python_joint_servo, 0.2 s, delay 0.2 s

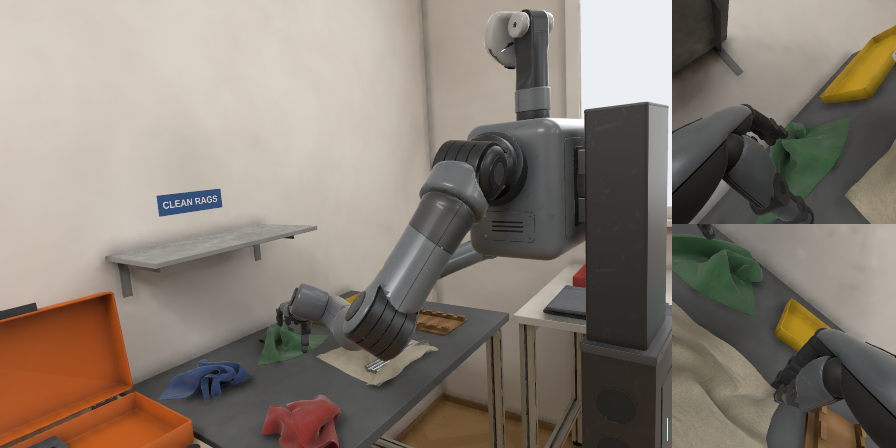R joints 31 38 -69 108 5 -74 81, 512 -56 49, 0 -1 -100, 100 -3 0, 0, tips 15 42 124, 24 49 125, 6 47 124, -13 48 121. L joints 8 44 -36 100 13 -21 31, 599 186 68, 37 -17 -91, -83 38 -41, 89, tips 17 6 123, 28 -97 126, 6 -100 124, -17 -100 121. Torso joints 729. Base. Camera -297 927 502, 69 -71 -13, -72 -69 -8
right.servo_j([0.543, 0.672, -1.199, 1.883, 0.096, -1.297, 1.415])
right.gripper.move(0.000)
right.move_thumb(0.015, 0.042, 0.124)
right.move_index(0.024, 0.049, 0.125)
right.move_middle(0.006, 0.047, 0.124)
right.move_ring(-0.013, 0.048, 0.121)
left.servo_j([0.133, 0.775, -0.637, 1.751, 0.223, -0.367, 0.543])
left.gripper.move(0.089)
left.move_thumb(0.017, 0.006, 0.123)
left.move_index(0.028, -0.097, 0.126)
left.move_middle(0.006, -0.100, 0.124)
left.move_ring(-0.017, -0.100, 0.121)
torso.move(0.729)
base.move(0.000, 0.000, 0.000)

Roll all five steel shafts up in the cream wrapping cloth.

right.servo_j([0.546, 0.665, -1.193, 1.850, 0.100, -1.279, 1.416])
right.move_thumb(0.021, 0.075, 0.108)
right.move_index(0.022, 0.029, 0.115)
right.move_middle(0.006, 0.038, 0.119)
left.servo_j([0.184, 1.131, -0.807, 1.840, 0.483, -0.082, 0.481])
left.gripper.move(0.058)
left.move_thumb(0.017, -0.013, 0.124)
left.move_index(0.027, -0.088, 0.124)
left.move_middle(0.006, -0.082, 0.124)
left.move_ring(-0.016, -0.084, 0.121)
